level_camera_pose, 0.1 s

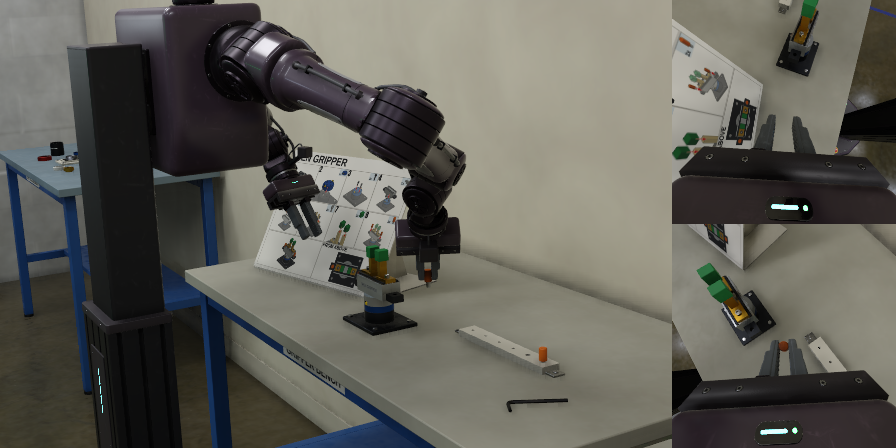R 143 492 1753, 3 83 56, 100 -1 -5, 13. L -77 476 2051, 39 82 -42, -73 -1 -68, 24. Base. Camera 621, -1 22 98, 100 5 0
R536623688503583556600499495013 L481619763539582458427499432024 B500500500

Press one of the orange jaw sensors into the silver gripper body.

R529622694489583555598500519000
